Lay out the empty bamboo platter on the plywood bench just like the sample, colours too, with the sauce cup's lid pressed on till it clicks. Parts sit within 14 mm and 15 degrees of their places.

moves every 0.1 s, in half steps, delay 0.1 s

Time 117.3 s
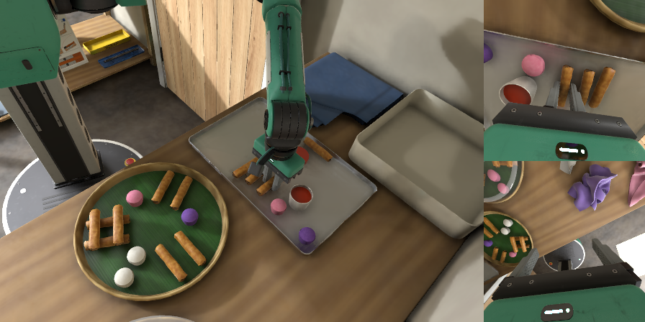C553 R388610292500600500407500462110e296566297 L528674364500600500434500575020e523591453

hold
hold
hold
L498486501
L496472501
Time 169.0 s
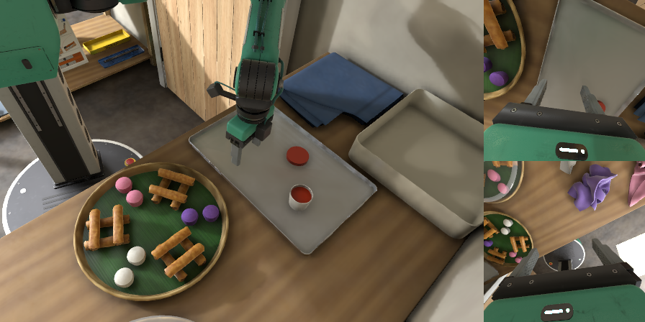C553 R388610292500600500407500462110e296566297 L515662378499600500563500578069e520593470

L605502529499494498500
L595504526
L581504523499496498500
L562504517501496497500
L545506513502496499500
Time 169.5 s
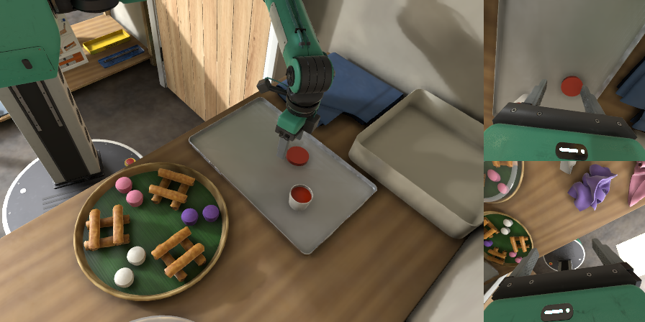C553 R389610292500600500407500462110e296566297 L543663386500600500559500580069e518594474

L522504507
L506500504
L498496501499500498500
L498496501
hold
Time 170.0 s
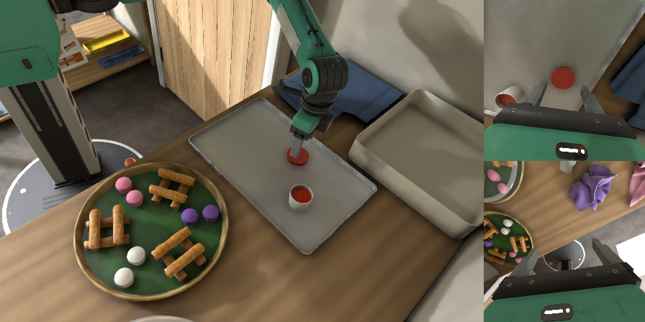C553 R388610292500600500407500462110e296566297 L548664387500600500558500581069e518594473

hold
L496512500
L496524500
L496532500
L496530500
